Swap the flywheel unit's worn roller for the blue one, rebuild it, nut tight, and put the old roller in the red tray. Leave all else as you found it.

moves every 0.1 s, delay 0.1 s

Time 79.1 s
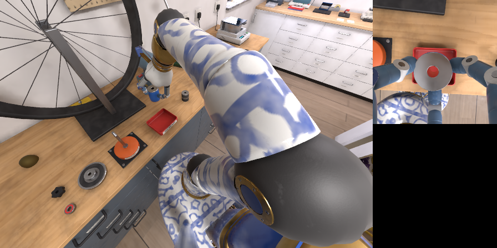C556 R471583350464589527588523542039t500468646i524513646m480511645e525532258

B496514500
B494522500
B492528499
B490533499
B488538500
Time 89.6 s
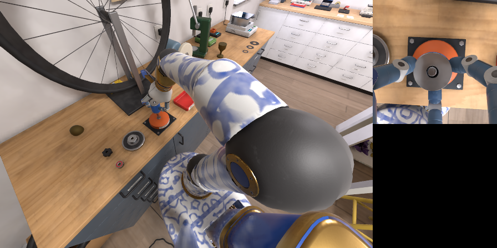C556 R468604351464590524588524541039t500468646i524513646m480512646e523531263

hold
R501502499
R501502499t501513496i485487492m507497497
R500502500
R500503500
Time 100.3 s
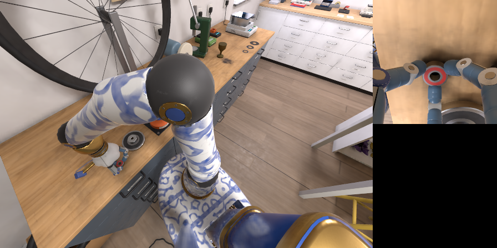C556 R429632294500600500461500592026t500480646i518511646m482511646e500530286

R500463500
R500457501t500512495i485491493m514492493
R500454502t500513494i483490491m516491491
R502454505500500500500t500515493i481489490m518490490
R506454511i481488489m519490490
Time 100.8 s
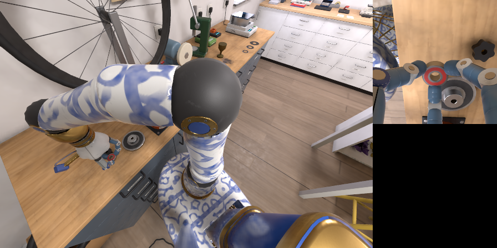C556 R429610295499600500461500592025t500480646i518511646m482510646e508529280

R512458519
R517462528
R522469536
R525476542
R527482545
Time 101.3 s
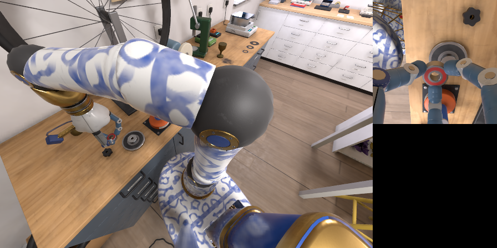C556 R439592310499600500461500592025t500480646i518510646m482511646e514529277

R528486547
R529490548
R530493548501500500500
R530497549
R530501549
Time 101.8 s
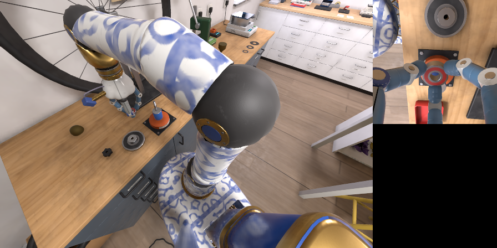C556 R454587334499600500461500592025t500480646i518510646m482511646e514529278

R528505547
R526508544i480489489
R521512533
R512516519
R504514506
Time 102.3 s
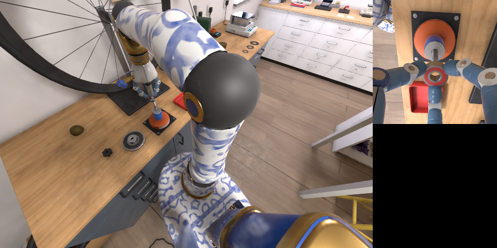C556 R466592352499600500461500592025t500480646i518511646m482511646e511529285

R501507502
Rt500513494i483491491m516491492
R500500500t500511495i486493493m513493494
hold
R500501499i486492493
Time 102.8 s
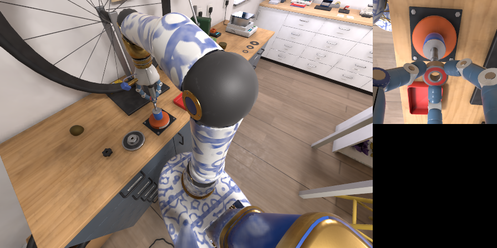C556 R466594353500600500461500592026t500480646i518511646m482511646e511529285

R500502499
R500503499
R500504500
R500505500
R500505500
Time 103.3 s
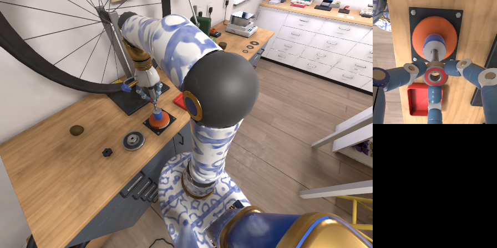C556 R466596352500600500461500592026t500480646i518511646m482511646e511529285

R500504500
R500504500
R500505500
R500505500
R500505500
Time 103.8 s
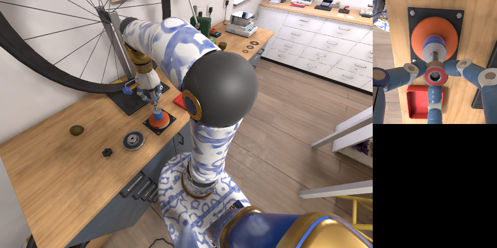C556 R466599352500600500461500592026t500480646i518511646m482511646e511529285

R500505500
R501505500
R501505500
R500504500
R500504500
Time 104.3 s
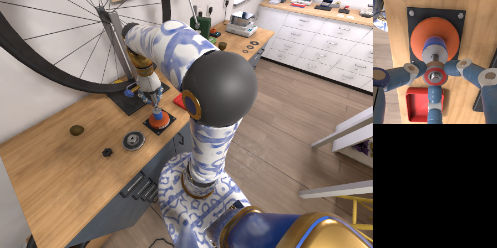C556 R466601352500600500461500592026t500480646i518511646m482511646e511529285

R500503500
R500502500
hold
hold
Rm514494494
R500503500
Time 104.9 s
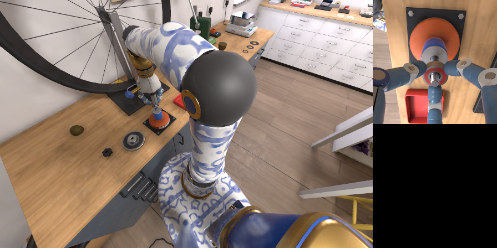C556 R466602352500600500461500592026t500480646i518511646m482511646e511529285

R500509500
R500515500
R500518500
R501517500
R500512500t499511495i485491492m515493493
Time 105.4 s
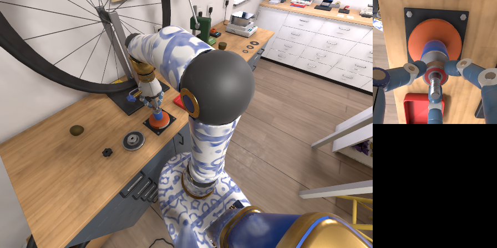C556 R466609352500600500461500592026t500480646i518511646m482511646e510529286

R500506500t499510496i486492493m514493494
R500502500t499510496
Rt499510496
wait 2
Rt500505498i493496497m507497497
R500499500t500501500i499500500m501500500
Rt500499500i501500500m499500500
Rt500498500i501501500m499501500
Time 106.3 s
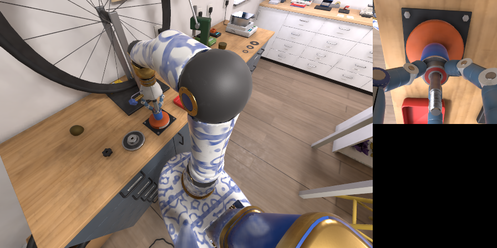C556 R466611352500600500461500592028t500479647i519512647m481512646e510529287

R500499500t500498500i501501500m498501500
R500497500t500497500i502501500m498501500
R500489500t500491500i507504500m493504500
R500479500t500489500i509505500m491505500
R500467500
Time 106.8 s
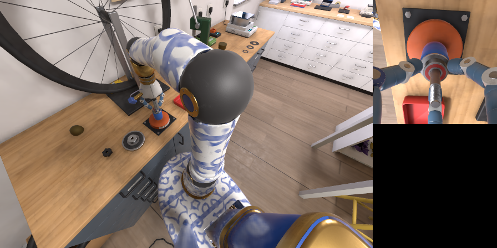C556 R466607352500600500461500592043t500470647i525515647m475515646e511529286

R499459500
R495457495
R488461487m499500500
R477475475
R466490465
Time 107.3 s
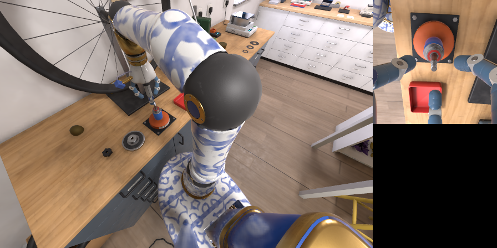C556 R461588347500600501461499592052t500466647i529518647m470517647e512529283

R462499459
R462502459
R463511460
R466522464499500500500
R476536474
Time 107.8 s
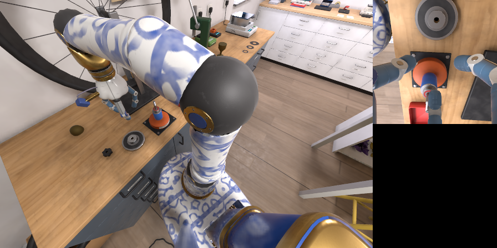C556 R442592327500600501461499592053t500466647i529518647m470517647e510529282

R485547483
R493552492
R498550498
R501539500
R501526500
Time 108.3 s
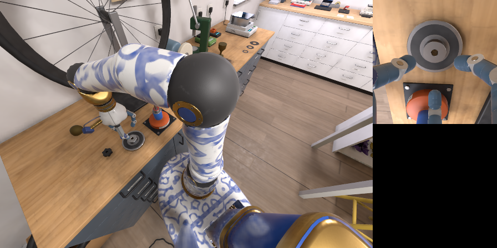C556 R437615323500600500461500592053t500466647i529518647m470517647e506529286

R501513500
hold
hold
hold
R500506501
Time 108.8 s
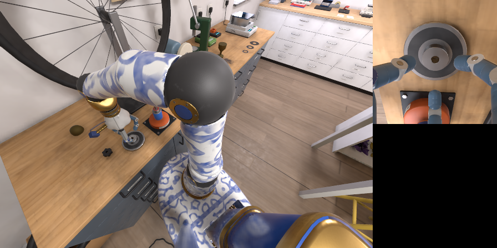C556 R437619323500600500461500592053t500466647i529518647m470517647e505529286

R500512501
R500519501
R501523500
R501521500
R501514500
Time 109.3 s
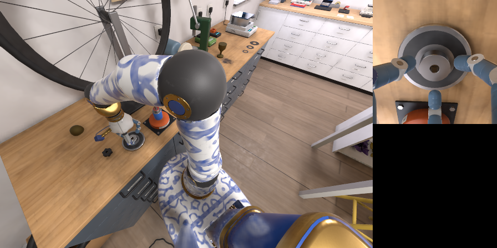C556 R438628323500600500461500592053t500466647i529518647m470517647e502530289

R501507500
hold
hold
hold
Rt500505500i495497500m504498500
hold
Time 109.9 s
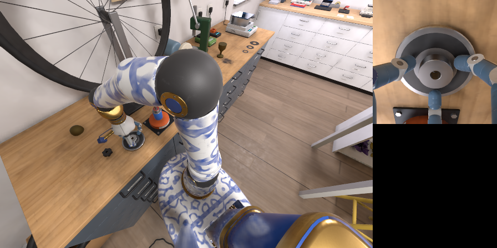C556 R438630323500600500461500592051t500467647i529517647m471517647e502530289

Rt500505500i495497500m504498500
Rt500505500i495496500m504497500
Rt500505500i499499499m504497500
Rt500505500m504497500
Rt500500499m504498500
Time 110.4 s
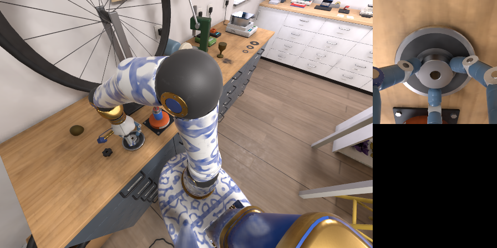C556 R438630323500600500461500592039t500473647i525515647m477513647e502530290

Rt500499499m504498500
Rt500508497i492495497m507496497
Rt500521492i477486489m522488488
Rt500532484i464479477m533481476
Rt500533482i462478473m536479472
R499494501i462478473
R499485501m535478473
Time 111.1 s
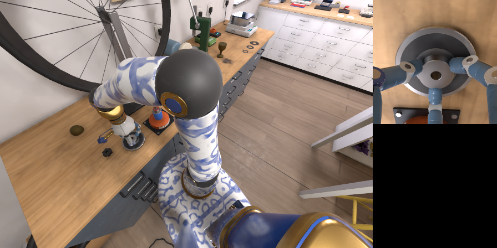C556 R438630323500600500461500592034t500476646i524514646m480512646e502530289

R500472501
R501459500
R500448500
R499445500
R500447500
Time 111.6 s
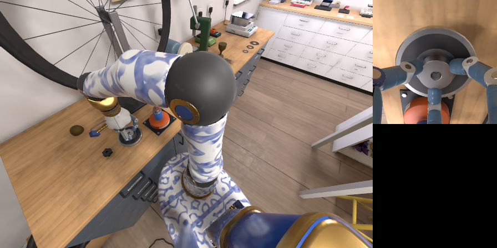C556 R438613323500600500461500592034t500476646i523515646m479511646e507529284

R501448501
R506449506
R513453514
R521462524i465476473m536480472
R529473532
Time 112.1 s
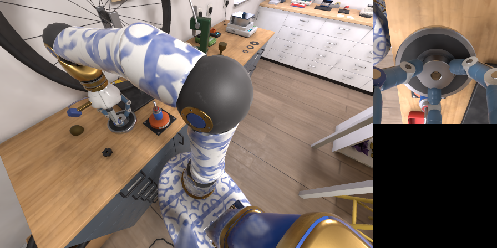C556 R441589327500600500461500592034t500476646i522515646m479511646e510529282

R535484538
R539492541
R538499540
R536503538
R528507530
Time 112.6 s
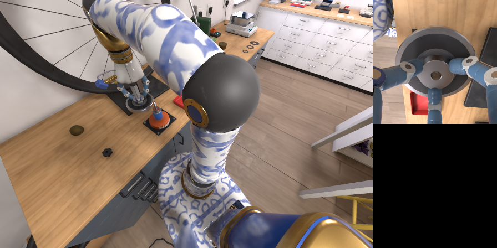C556 R460585346500600499461500592034t500476646i523514646m479512646e511529284

R516511517
R506511505
R501504500501499500500
hold
hold
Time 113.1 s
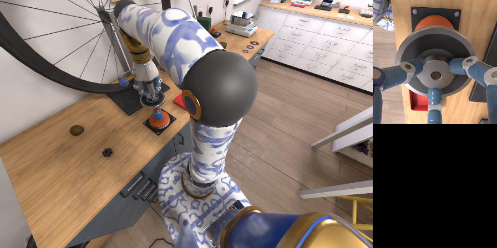C556 R466590353500600500460500592034t500476646i523514646m479512646e512529285

R500497499
R501498499
R502499499
R502500499
R501501499
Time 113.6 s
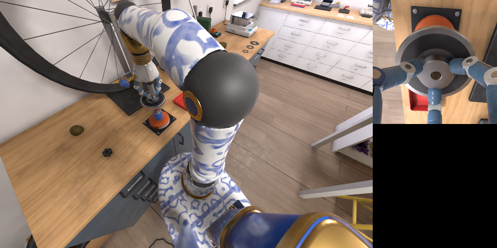C556 R467591352500600500460500592034t500476646i523514646m479512646e512529284

R500501500
R500501500
R500501500
R501502499
R500502499
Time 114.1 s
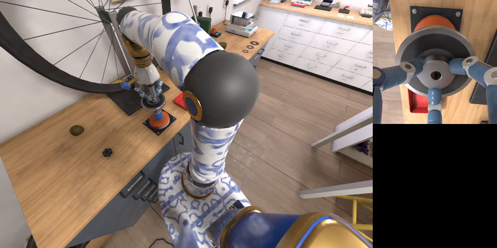C556 R467594352500600500460500592034t500476646i523514646m479512646e512529285

R500501500i465475473m536479472
R500501500
R501501500
R501501499
R501501499
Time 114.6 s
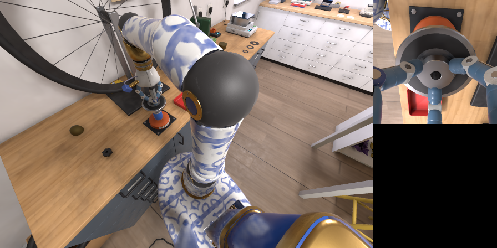C556 R467596352500600500460500592034t500476646i523514646m480512646e512529285

R500502499
R500502500
R500500500
hold
hold
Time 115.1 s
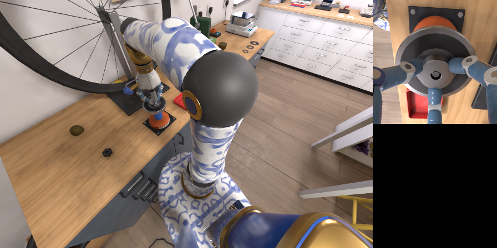C556 R467598352500600500460500592034t500476646i523514646m480512646e512529285

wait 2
R500502499
R500507499
R500510500
R500508500
R500505499
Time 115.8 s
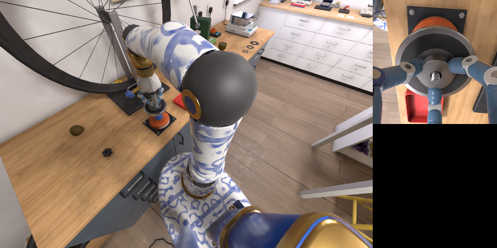C556 R466603352500600500460500592034t500476646i523513646m480512646e511529285

R500503499
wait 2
R500502500t500524488i471481482m529482481
R500501500t500509497i489493496m511493496
Rt500499500i500500501m500500501
Rt500499500i501500500m499501500
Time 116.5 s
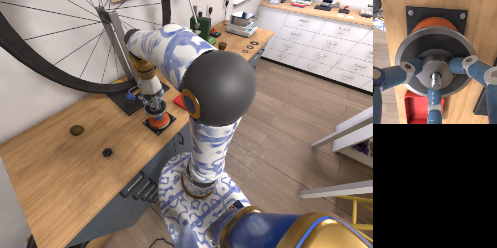C556 R466604353500600500460500592037t500474647i525514647m478512647e511529285

R500500499t500499500i501500500
R500498500t500498499i502501499m499501499
R500490500500499500500t500494500i505502500m495503500
R500481500500497500500t500493500i506503500m493504500
R499468499500494500500i504502500
R496462496500491500500i501501500m497502500
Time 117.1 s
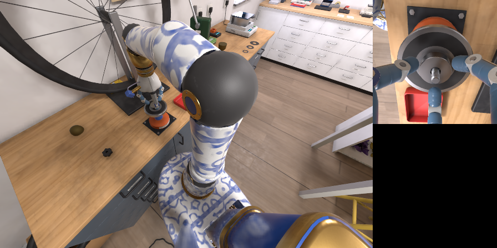C556 R466599352500600500458500591050t500467646i530517646m472516647e512529285

R484468487500486500500i499500500
R472479477500483499500
R464489470500481499500
R461495467499480500500
R459499465499480500500
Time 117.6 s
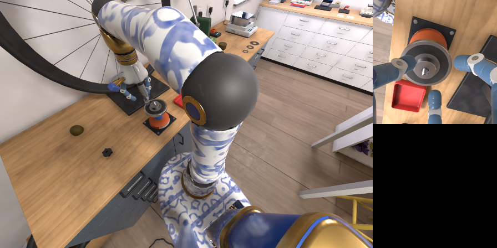C556 R454586343500600501434499576052t500466646i530517646m470517647e510529284

R458502465499481500500
R458505465500481501500
R458508465499481501500
R459512465499483501500
R459516466500484500500
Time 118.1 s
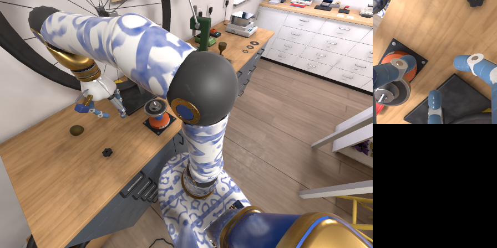C556 R432589325501600500413500549052t500466646i529517646m470517647e503530288

R462521468500484501500
R464527470499484501500
R471536475499486501500
R478543481500488501500
R487547489500490501500
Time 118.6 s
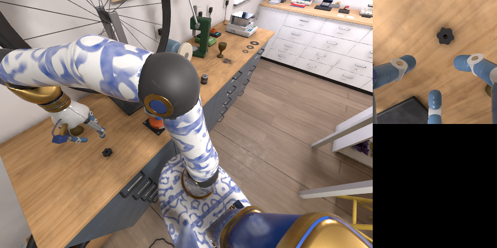C556 R414603310501600500403501524052t500466646i529517646m470517647e491533292

R494547495500492501500
R498538499500494501500
R500525500
R501513501
hold
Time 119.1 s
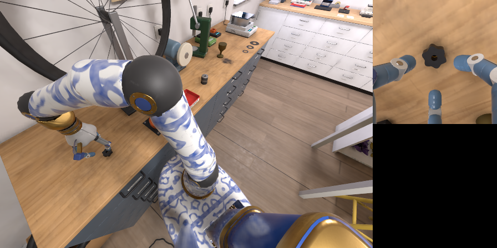C556 R411622308500600501401500513052t500466646i529517646m470517647e487535295

hold
R500499500500499500500
hold
R500500500
R500501500
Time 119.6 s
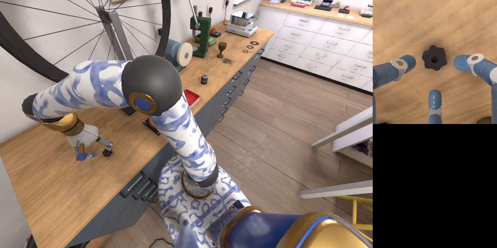C556 R411622308500600501401500512052t500466646i529517646m470517647e487535295

R500506500
R501512500
R501519501
R501522501
R500520501
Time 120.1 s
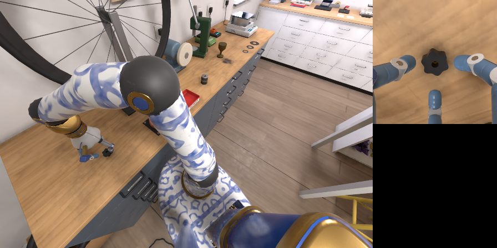C556 R411628308500600500401500512052t500466646i529517646m470517647e485536296

R500515500
R500507500500501501500
hold
R501500501
hold
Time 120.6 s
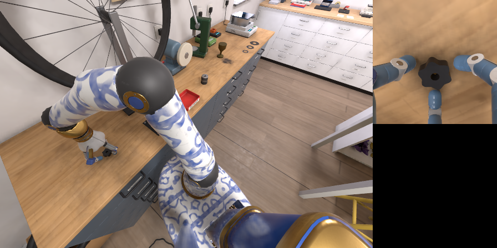C556 R411633308500600500401500513052t500466646i529517646m470517647e484536297

R500500500t500502500i498499500m502498500
Rt500505500i496498500m504497500
hold
Rt500505500i496498500m504498500
Rt500505500i496498500m504498500
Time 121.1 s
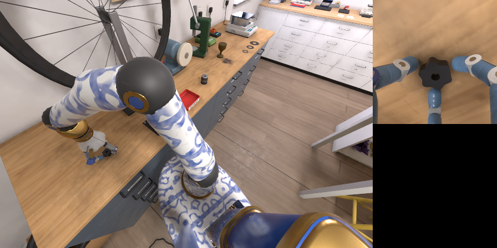C556 R411634308500600500401500513044t500470646i526515646m474515647e484536297

Ri496498500m504498500
Rt500505500i496498500m504498500
Rt500499500i501500500m504498500
Rt500499500i501500500m504498500
Rt500507497i491494496m509495496
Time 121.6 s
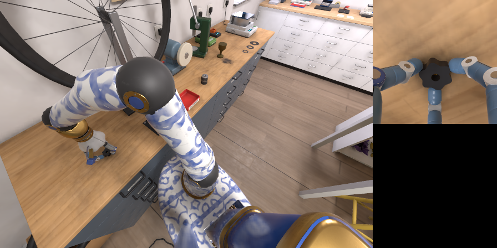C556 R411634308500600500401500513037t500474647i524514647m478513647e484536297

Rt500514494i483490492m515491492
Rt500516494i481489491m516491491
R500498500t500514495i482490492
R500490500500498500500
R500480500500497500500m515491492
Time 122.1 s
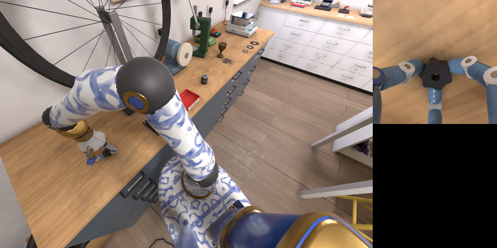C556 R411633308500600500401500512033t500475646i522513646m480512646e484536296

R500467500500495500500
R500457500500494500500
R501453501500492500500t500515494i482489491m517490491
R503452503500490500500t500517493i480488490m519489490
R509452508500486499500t500518492i477486488m521488488
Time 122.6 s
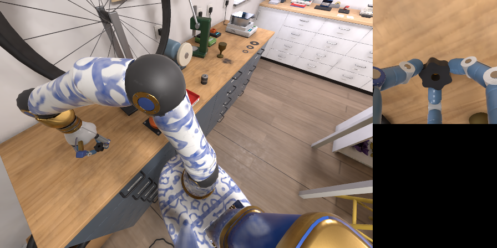C556 R411614308499600501400499501033t500475646i522513646m480511646e490533293

R516454513500481499500t500519491i476486487m522487487
R524460521500476500500
R531467527500471500500
R537475532500468500500
R541481535500467499500
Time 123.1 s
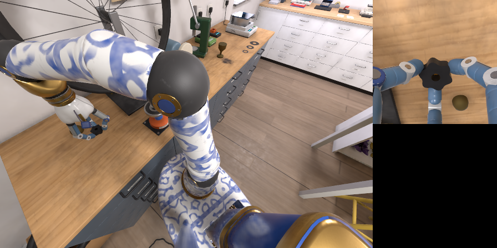C556 R423593318499600500408499461032t500476646i522514646m480511646e501530289

R543485536500467499500
R544488537501466499500
R544493537501468500500
R544496537501469500500
R545500537501470499500
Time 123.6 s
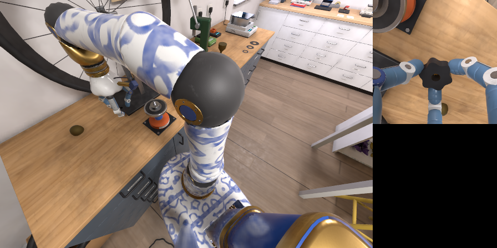C556 R445587336499600500444499417032t500476646i522514646m480511646e509529284

R544503537501470499500
R539508533500470499500
R531512527501472499500
R519515516501476500500
R509514506501483500500
